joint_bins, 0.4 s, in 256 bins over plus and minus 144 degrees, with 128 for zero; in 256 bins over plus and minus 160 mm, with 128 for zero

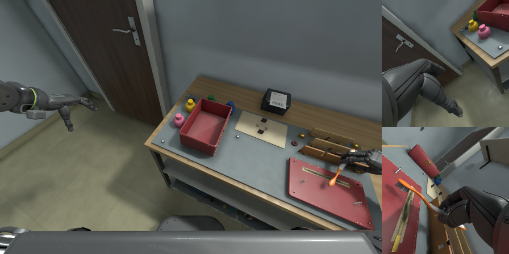R joints 35 105 -87 80 20 64 40, 328 -553 846, 45 22 -86, 59 65 48, 6, tips 12 29 104, 21 47 106, 5 48 105, -8 35 48, -18 34 43. L joints -11 80 23 120 83 -68 7, 441 369 959, 0 0 -100, -94 34 0, 81, tips 13 10 103, 18 -89 104, 3 -90 105, -11 -90 102, -24 -88 86. Torso joints 647. Base. Head 0 52. Camera 127 -1 1310, 62 0 -79, 0 -100 0

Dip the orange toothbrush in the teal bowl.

128 129 129 130 128 127 129 0 128 128 128 128 128 128 128 128 128 127 129 127 128 129 127 128 128 128 128 128 128 128 255 128 128 128 128 128 128 128 128 128 128 128 128 128 128 128 128 128 128 128 128 128
